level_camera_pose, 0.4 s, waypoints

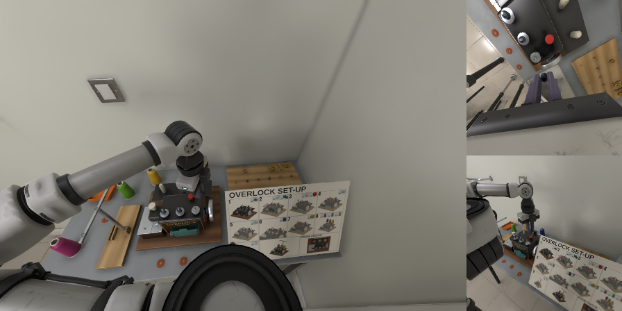R -112 461 279, 0 100 0, 22 0 98, 14. Base. Camera 715, 0 72 69, 100 0 0
R472615320500600500522500598014 B500500500

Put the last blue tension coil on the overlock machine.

R465624317500600500522500598000
